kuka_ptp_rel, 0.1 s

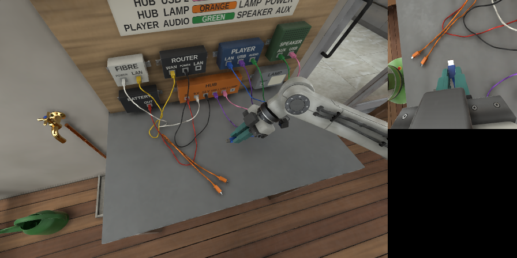R joints 78 65 -101 119 87 -70 -49, 743 -37 118, 1 54 -84, 100 -2 0, 15. Torso joints 494. Base. Head -14 57. Camera 510 178 602, 53 -13 -84, -24 -97 0

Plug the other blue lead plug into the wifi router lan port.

PTP_REL {A1 0.07, A2 0.05, A3 0.62, A4 2.02, A5 -3.07, A6 1.22, A7 7.79}
GRIP(0.0)
